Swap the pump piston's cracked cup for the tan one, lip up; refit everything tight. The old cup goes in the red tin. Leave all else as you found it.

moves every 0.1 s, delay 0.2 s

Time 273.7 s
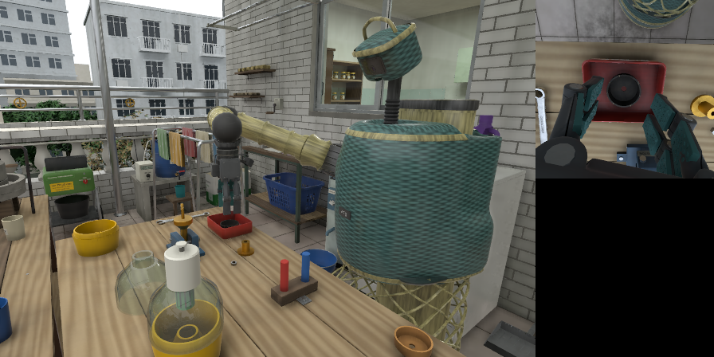C514 R470575472500600499532499405064e455520591

R531489459
R534498456500499499500
R534500456
R533501456e497490447
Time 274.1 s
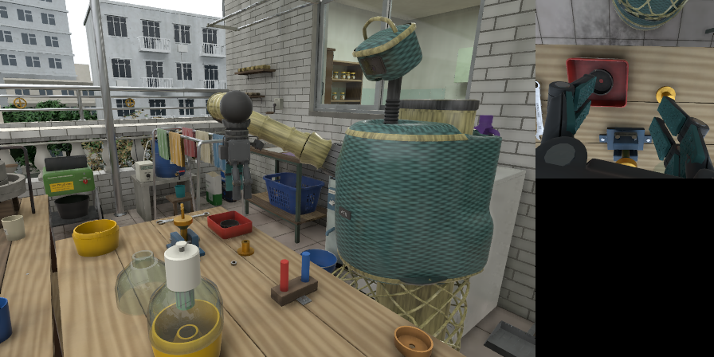C514 R480562459499600500532500405080e454510576

R534501456e499492445
R534501455499499500500
R534500456
R534500456
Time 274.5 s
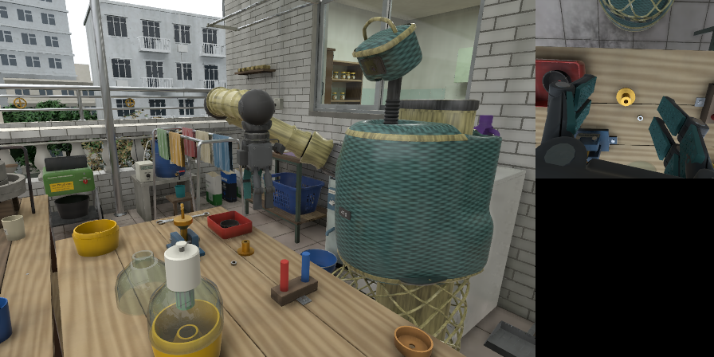C514 R494563440500600501533500406080e453505553

R534500456
R533500456500499500500
R533500456
R534500456
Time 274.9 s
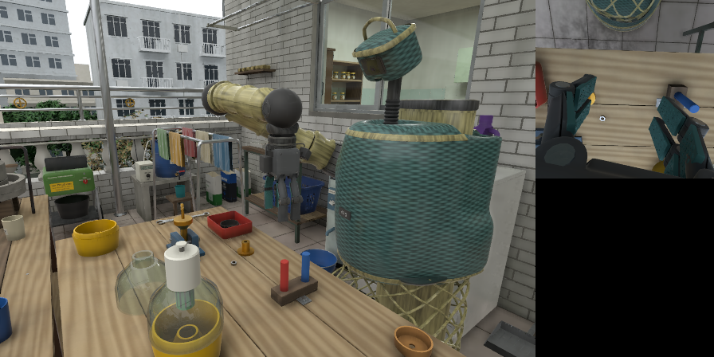C514 R508563421500600500534500406080e457500529

R534500456
R533500456499499499500
R533500457
R533500456
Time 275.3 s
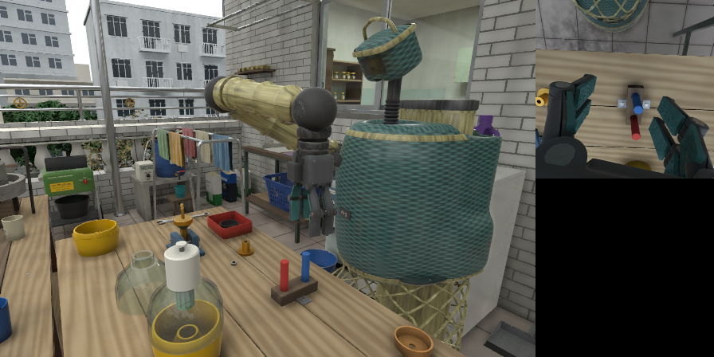C514 R523562402500600501534501406080e464497506

R533500456
R534500456499499500500
R533501456
R533501456
